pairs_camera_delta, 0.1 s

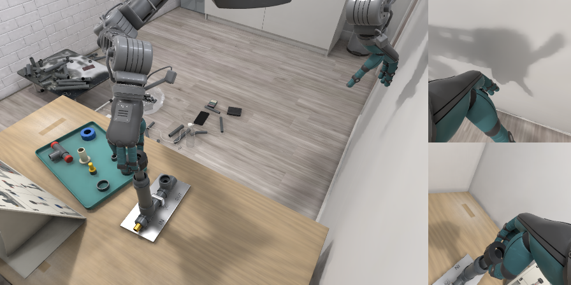R -176 36 671, -4 71 70, -13 69 -71, 39, tips 14 18 124, 24 72 125, 6 72 125, -10 43 56. L 428 -166 822, -11 69 71, -97 9 -24, 96, tips 15 12 123, 21 -106 124, 4 -106 125, -13 -107 122. Base. Camera 766, 5 -70 -71

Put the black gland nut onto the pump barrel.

R: position x=-1 y=+4 z=+5 grip=-15 thumb thumb_x=+2 thumb_y=+23 thumb_z=-5 index index_x=-2 index_y=-12 index_z=-3 middle middle_x=+0 middle_y=-11 middle_z=-3 ring ring_x=+0 ring_y=+0 ring_z=+0 | L: position x=+0 y=+0 z=+0 | base forward=+0 left=+0 turn_left=+0.0
